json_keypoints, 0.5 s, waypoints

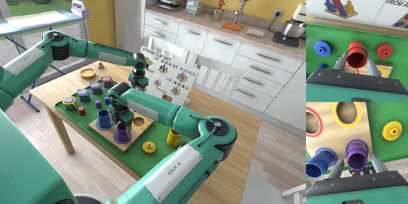R 470 30 104, 0 0 -100, -3 -100 0, 76. L 719 148 99, 0 -1 -100, -2 -100 1, 53. Base. Camera 131 -329 721, 63 39 -67, 60 -80 10
{"right": {"points": [469.9, 30.9, 224.0, 471.7, 78.4, 103.8, 468.6, -17.5, 104.2]}, "left": {"points": [719.5, 148.7, 218.6, 718.5, 110.9, 99.0, 719.6, 184.2, 98.3]}, "base": [0.0, 0.0, 0.000]}

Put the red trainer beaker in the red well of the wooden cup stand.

{"right": {"points": [470.0, 30.5, 242.1, 472.6, 78.0, 122.0, 467.8, -17.9, 122.3]}, "left": {"points": [712.5, 149.6, 236.4, 711.7, 119.5, 116.6, 712.5, 177.7, 116.1]}, "base": [0.0, 0.2, 0.000]}
